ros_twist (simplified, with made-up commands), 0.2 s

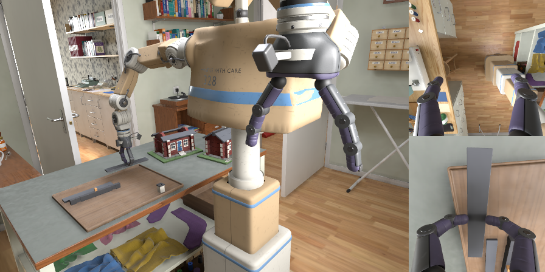R 135 -608 56, 0 -2 -100, 12 99 -2, 27, tips 0 -22 130, 0 22 131. L 408 390 438, 0 0 -100, 0 -100 0, 126, tips 0 75 146, 0 -74 147. Base. Camera 750 562 575, -67 -68 -30, -70 71 -5

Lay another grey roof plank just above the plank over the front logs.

right_twist: {linear: {x: -0.132, y: -0.003, z: 0.130}, angular: {x: -0.13, y: 0.04, z: -0.02}}
right_gripper: {position: 0.013}
right_thumb: {thumb_x: 0.000, thumb_y: 0.000, thumb_z: 0.000}
right_index: {index_x: 0.000, index_y: 0.000, index_z: 0.000}
left_twist: {linear: {x: 0.000, y: 0.000, z: 0.000}, angular: {x: 0.00, y: 0.00, z: 0.00}}
left_gripper: {position: 0.126}
left_thumb: {thumb_x: 0.000, thumb_y: 0.000, thumb_z: 0.000}
left_index: {index_x: 0.000, index_y: 0.000, index_z: 0.000}
cmd_vel: {linear: {x: 0.000, y: 0.000}, angular: {z: 0.00}}
